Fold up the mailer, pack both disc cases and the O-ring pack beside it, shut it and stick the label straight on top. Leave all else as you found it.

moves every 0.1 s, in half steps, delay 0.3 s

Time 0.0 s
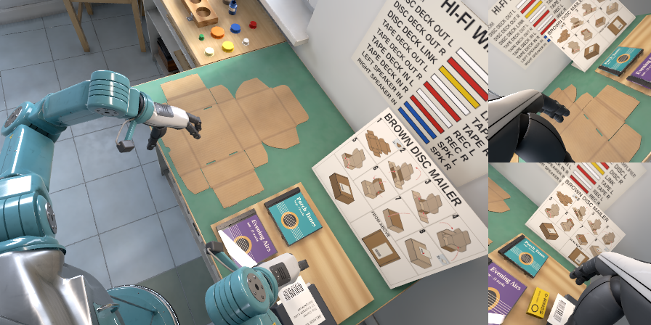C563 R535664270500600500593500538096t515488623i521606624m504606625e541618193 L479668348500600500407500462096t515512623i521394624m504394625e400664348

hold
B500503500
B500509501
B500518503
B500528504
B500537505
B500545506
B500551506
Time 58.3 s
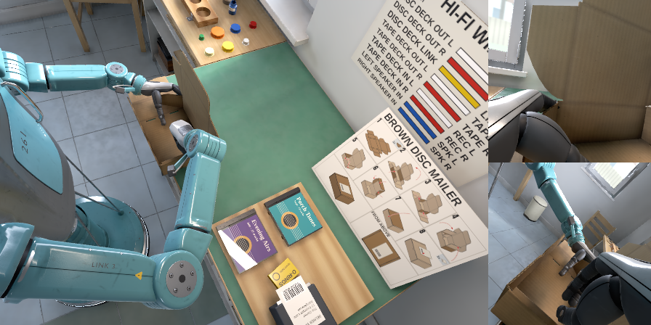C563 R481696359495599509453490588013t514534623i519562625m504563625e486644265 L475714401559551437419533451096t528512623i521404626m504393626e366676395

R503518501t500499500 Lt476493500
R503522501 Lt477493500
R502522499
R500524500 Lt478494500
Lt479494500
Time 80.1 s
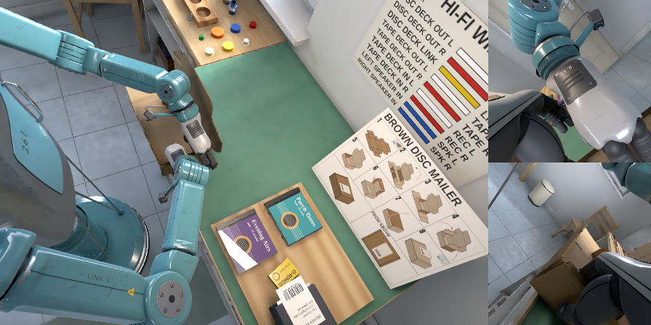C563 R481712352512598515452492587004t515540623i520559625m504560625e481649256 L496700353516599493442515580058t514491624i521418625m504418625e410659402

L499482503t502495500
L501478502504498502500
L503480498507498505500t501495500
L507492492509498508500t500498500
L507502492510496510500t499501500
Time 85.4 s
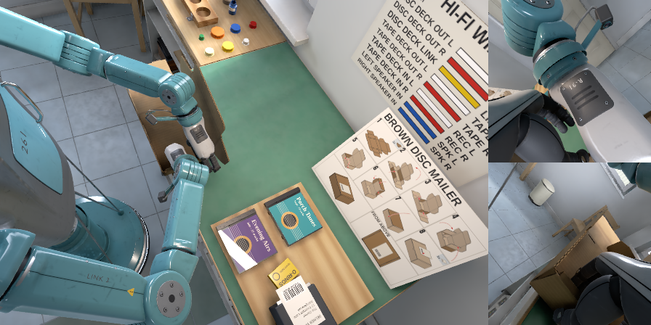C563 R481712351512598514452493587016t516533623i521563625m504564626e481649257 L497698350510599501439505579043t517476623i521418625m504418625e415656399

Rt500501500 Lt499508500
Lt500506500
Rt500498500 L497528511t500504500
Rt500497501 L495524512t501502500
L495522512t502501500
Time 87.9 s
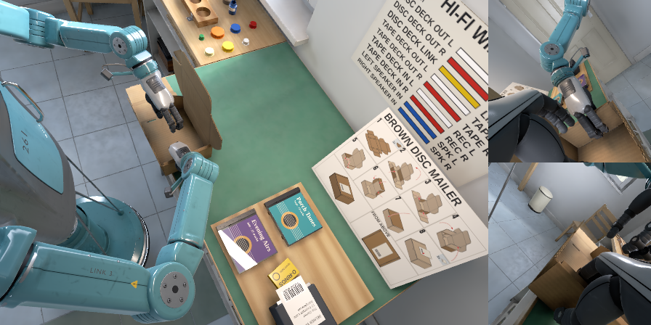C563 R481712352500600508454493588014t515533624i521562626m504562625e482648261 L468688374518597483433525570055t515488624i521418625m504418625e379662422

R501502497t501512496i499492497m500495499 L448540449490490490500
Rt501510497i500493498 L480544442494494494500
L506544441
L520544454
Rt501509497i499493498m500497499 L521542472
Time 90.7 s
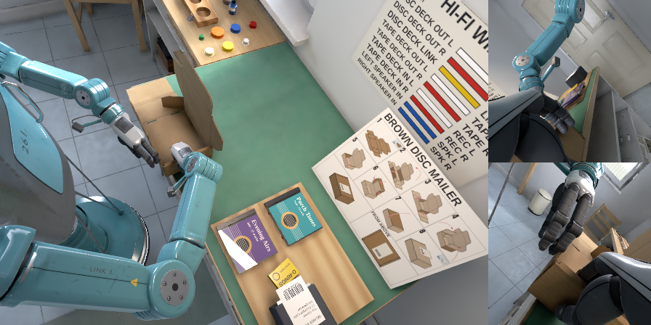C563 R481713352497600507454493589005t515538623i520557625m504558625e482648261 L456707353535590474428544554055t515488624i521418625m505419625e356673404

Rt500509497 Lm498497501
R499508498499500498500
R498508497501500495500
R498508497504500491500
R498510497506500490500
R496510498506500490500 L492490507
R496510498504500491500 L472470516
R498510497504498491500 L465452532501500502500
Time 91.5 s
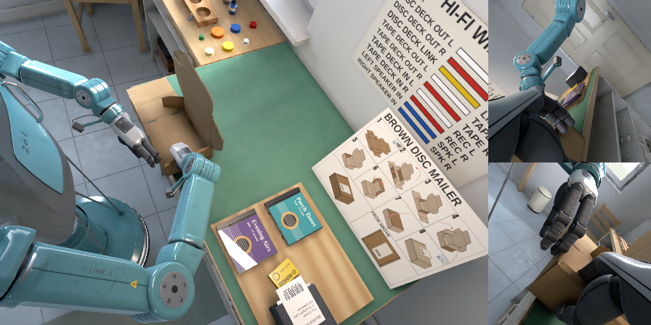C563 R482713352501600509454493589005t515538623i520557625m504558625e482649260 L456707353535590474428544554055t515488624i521418625m504418626e356673404

R498512497506498490500 L475440549504502502500m501501499
R498512497504500491500 L513444555507508508500
L561456550512512516500e595492540
R499510498i500493497m500496498 L595466545516516521500e635494526
L605466541518516520500
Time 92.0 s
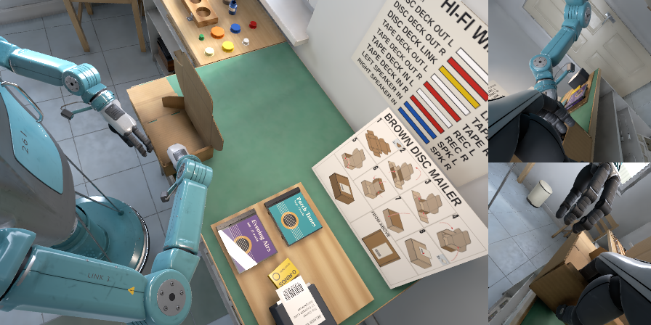C563 R481713351511598515453492588005t515538623i520557625m504558625e481649256 L450696361534591475428542555056t515488624i521418625m504417625e353667414

L602470529519516517500
L599480508520514514500
L594494476520512511500
L585508444522510506500
L575518427520508502500
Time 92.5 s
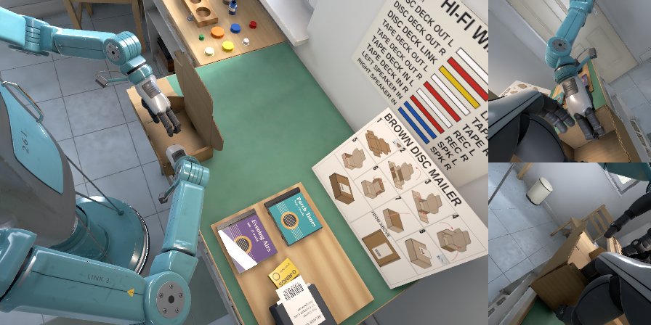C563 R481713352512598515453492588005t514538623i521557624m504558624e481649256 L474688372515598486432520570055t515488624i521418625m504418625e390662417

L565524421513506499500
L552530431508504498500
L535532448
L517526469
L506514487
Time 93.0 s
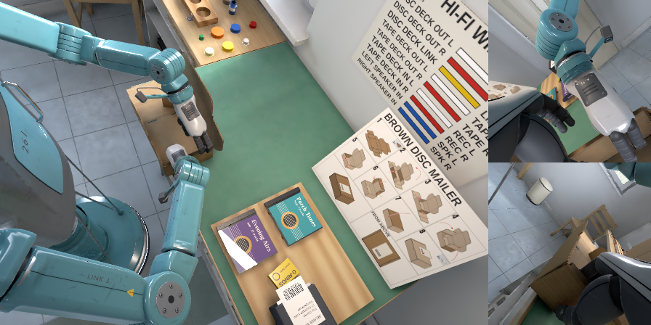C563 R481713352512598515453492588005t514538623i521557624m504558624e481649256 L493691359509600500437506577055t515488624i521418625m504418625e410657405

hold
L500502500500500500500
hold
Rt502509498
L503502498
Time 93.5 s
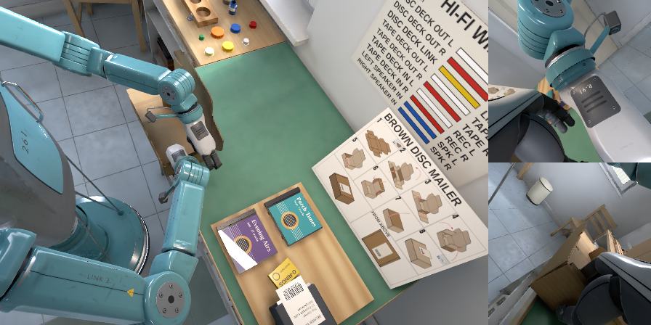C563 R481713352512598515453492588005t514538623i521557624m504558624e481649256 L497696351510600502437505578055t515488624i521418625m504418625e415657399

L504506495
L502510496
L502512499
L500510500
L501514502
L499518503
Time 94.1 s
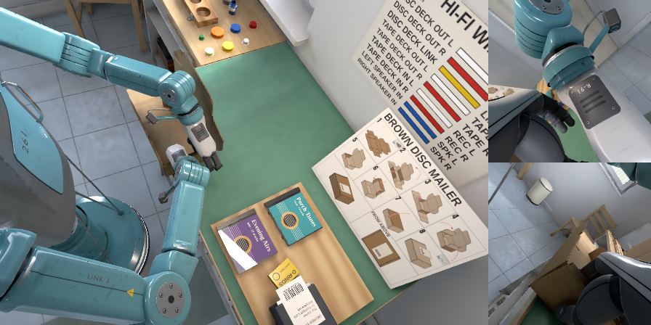C563 R481713352512598515453492588005t515538624i521557624m504558624e481649256 L498697351510599502437505578055t515488624i521418625m504418625e415657398

L499522503t500499501
hold
hold
hold
L499528505t501498501
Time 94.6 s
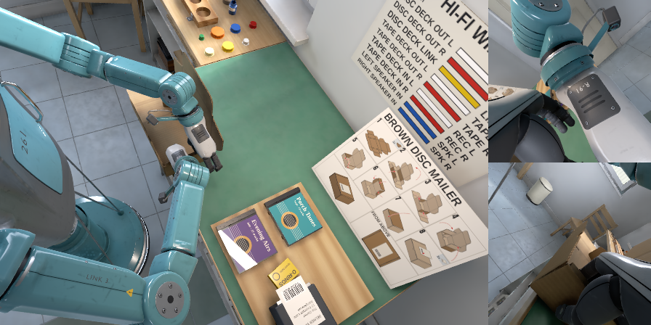C563 R481713351512598515453492588005t515538624i521557624m504558624e481649256 L498697350510599502437504578057t515490624i521418625m504418625e416657397

L497532506t501497501
L497536506
L497540506
Lt501496500
hold
Lt501495500
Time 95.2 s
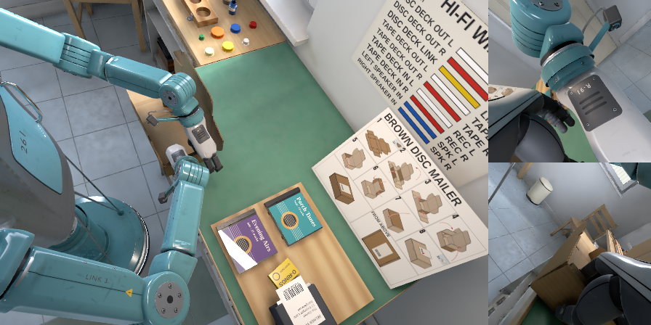C563 R481713351512598515453492588005t515538624i521557624m504558624e481649256 L498697350510600503437504578057t515490625i521418625m504418625e416656397

hold
L497536506t501494500
L497536506
hold
hold
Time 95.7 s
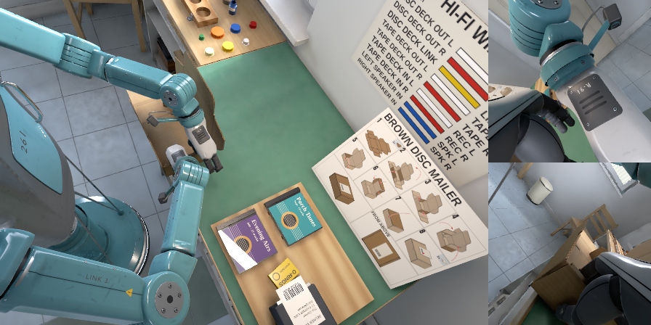C563 R481713351512598515453492588005t514538624i521557625m504558625e481649256 L498698350509600504437503578057t515490624i521418625m504418625e416656397

Rt503509497 Lt500494501
Rt504515494i500489496m500494497 L496530505
Rt506528486i499480491m501489495 L495510507t500493501
Rt506534481i498476488m501487493 L490486515
R498502501t505527487i498481491m501489494 L478462531491498496500
Rt503517493i499488495m500493497 L462446547491496496500t500503500i500498500m500499500
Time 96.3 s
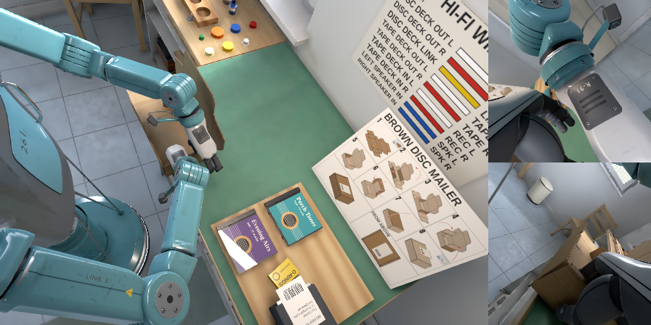C563 R481714351512598515453493588004t515539623i521557625m504558625e481649256 L498698351509600504437502578056t515488624i521418625m504418625e416657397

R498498501t501505498i501496499m500498499 L447458568487494498500t500506500
R499496503t501500500i504500500m500501500 L438472582486492499500i500499500
R499496503t501499500i501501500m500501500 L434480586485490497500t500505500i500498500m500498501
R499490503t500499500i501501500m500502500 L437482583485488497500t500504500i500498500m500497501
R500470500498500501500t500499500i501502500m500502500 L445490569489480497500i500498500m500497500
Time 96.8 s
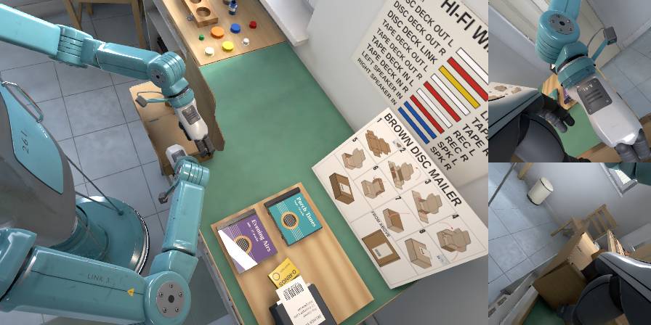C563 R481713351512598514453493588005t515538623i520558625m504558625e481649256 L489688362511599497435510575055t515487625i521417625m504417625e403659411

R505448501496500505500t500498500m500503500 L456498555495472496500t500503500i500497500m500497500
R516430507485498513500t500492500i500507500m500505500 L462502543499466494500
R521426513477498520500t500495500i500503500m500502500 L467504535499464491500t500503500i500497500m500498500
R516444523485502518500t500491500i500508500m500507500 L471506533499462491500
R506468531498510513500t500496500i500503500m500503500e511486528 L471506533500462493500t500503500i500498500m500498500
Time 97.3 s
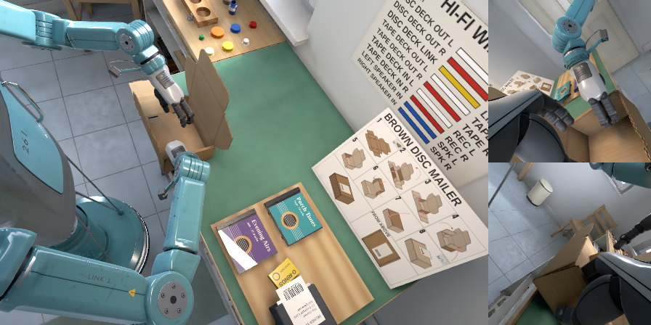C563 R482705352509599512453494588011t515535623i522561625m504562625e484645258 L474685380516598490423519561064t515492625i521414625m504413626e381662421

R498486533504520507500t500491501i500508501m500508501 L470504531500462493500
R498494533504528502500t500496501i500503501m500503501 L470504531500464493500t500503500i500498500m500498500
R498498533501536502500t500491501i500507500m500508500 L470504531499464491500e442522464
R500500532498538501500t500498500i500501500m500502500 L470504531499464491500t500502500i500498500m500498500
R498504529497536499500t500493500i500506500m500506500 L471506530500464493500m500498500
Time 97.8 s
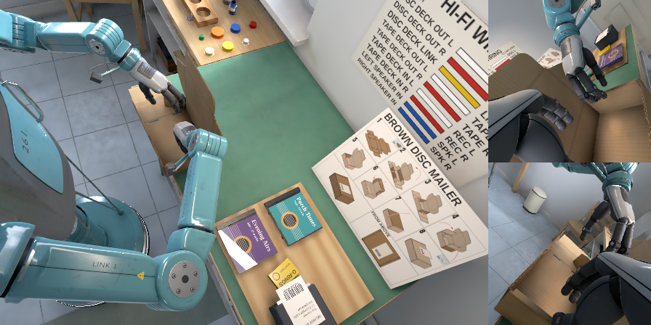C563 R484695358498600504460495591028t515526624i521569625m504568625e487641265 L467686389525597496409525534069t515495625i521411626m504411626e367665419

R498512524496532498500t500499500i500501500m500501500 L474506531500464493500t500502500i500498500m500497500
R500524516497524499500t500493500i500506500m500506500 L480504530498464492500m500498500
R500534512497516499500t501498500i500501500m500501500 L488502528498466492500t500502500i500498500m500498500
R500538507497512499500t501493500i500507500m500506500 L493502525498468492500
R500540507497510499500t500498500i500502500m500502500 L495504524498470492500t500502500i500498500
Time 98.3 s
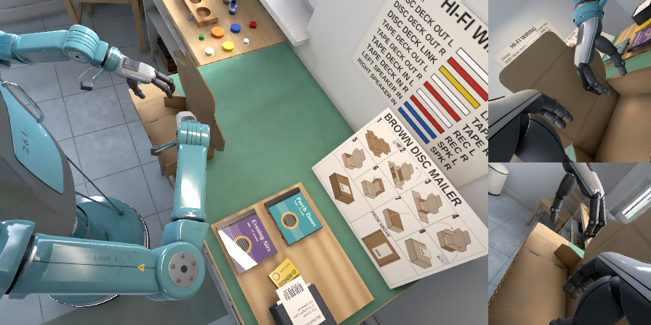C563 R483696366499600503492497600043t515518625i522576626m504576625e485645270 L459687398533594506406533499075t515498625i521408626m504408626e351671405

R500540507500510500500t500494500i500507500m500507500 L495504524498470492500m500499500
R501540506500510500500t500498500i499502500m500502500 L496502521496474493500
R501540506499510498500t500493500i499507500m500507500 L496502514497484495500
R500540507497510499500t500497500i500502500m500502500
R499540505497508499500t500493500i500507500m500507500
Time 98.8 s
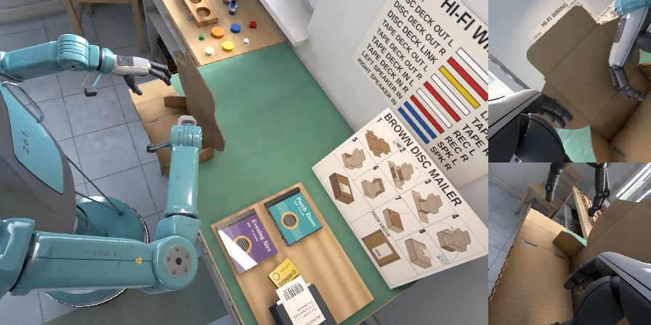C563 R483706368499600501503499600057t515511625i522583626m504583626e481650273 L457687405537592513413539472080t515501625i522406626m504406626e349675391

R499538503499506498500t500489500i500510500m500511500 L508498502
R500534500t500488500i500512500m500512500 L532498516
R500528500m500509500 L554500529
Rm500512500 L565502537
R500526493497500502500t500497499m500511500 L553504532t500499500
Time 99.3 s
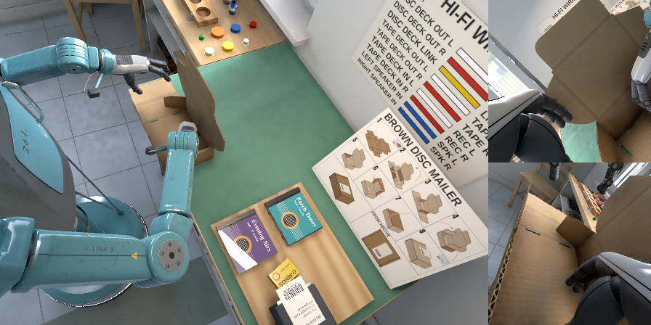C563 R483716370500600500510500599076t515501625i521593626m504589625e478654275 L458687407538591514415541467080t515501625i522406626m504406626e351676391

R499526491i500500499m500513500 L496508514499500503500t500497500i499503500m500501499
Rm500512500 L438514496499498505500t501489501i499508501m500504500
Rt500498500m500513501 L422522492494494513500t501476500i499516501m500509500
Rt500498500 L432530493490492519500t501474499i500517500m500510500
Rm500510501 L444534495489492525500t502469494i500521497m500513498
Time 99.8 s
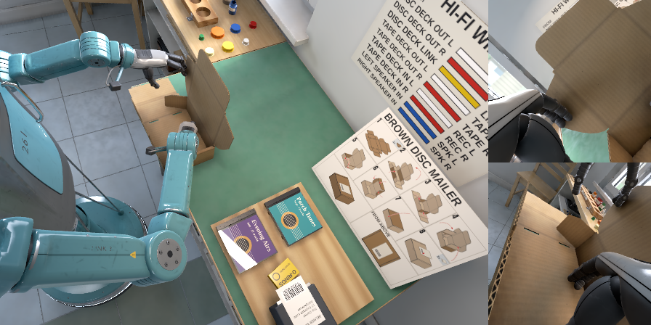C563 R484716371500600501511499599087t515495624i521599626m504596624e478655276 L465688413537592514414539467077t515499625i521407626m504407625e355676395

Rt501497500 L450534497488490528500t499513499i501493499m500499500
Rm499507501 L452534497488490528500
L452534497489492525500t498514502i500495501m500503501
Rm499505501 L452534497489492525500t500506500i500499500m500502500
Rt500501500i500497501m499500500 L457530497491492524500t500502500i500499500m501500500
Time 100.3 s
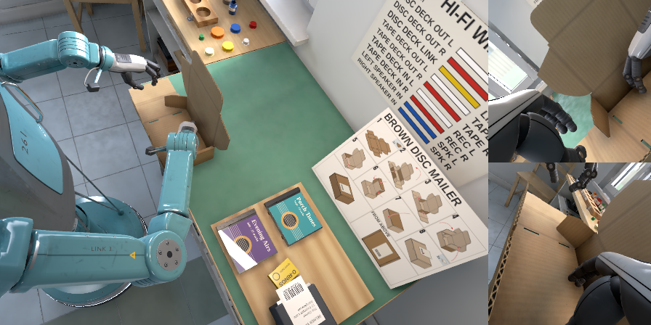C563 R484716371501600502511498599090t515495625i521599625m505601625e477655275 L447696411518598507411519458042t516477624i521423625m504418625e347675392

Rt500508501i500493501m500496500 L476518498493494516500m500497500
Rt500515502i500489502m500494500 L494506501
R499526491m500493501
Rt501513502i500495501m500494501 Lm500499500
Rt501510502i500496501m500495501
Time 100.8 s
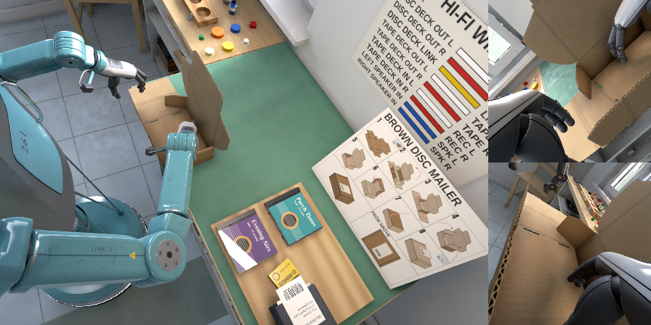C563 R483716371501600502511498599089t515495625i521596626m504601625e477655276 L436703409500600500412500452058t515490625i521417626m504417625e345674392

Rt501508502i500497501m500496501
Rt500507501i500498500
Rt500508501i500497500 L503502501
Rt501514502i500493501m500494501
Rt501515502
Rt501513502i500495501m500495501
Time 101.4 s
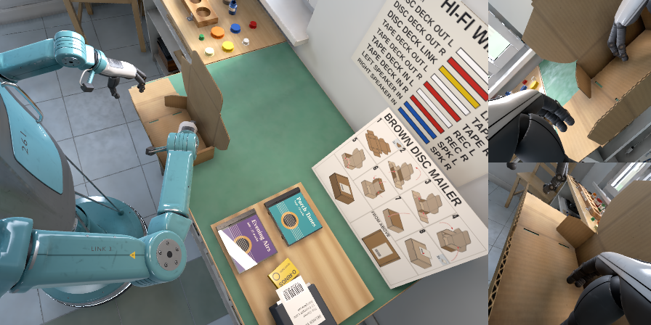C563 R483716371500600502511498599087t515496625i521594626m504600625e478655276 L436703410500600500413500452060t515490625i521416626m504416625e345674392

Rt501511502i500496501
hold
R496524489
R493520488t501513501i500495500
R487518485t501515502i500492501m500493501
R481518483t501515502
R479518484t503511501i500495500m500495500
R478520485t505505501i500498500m500498500
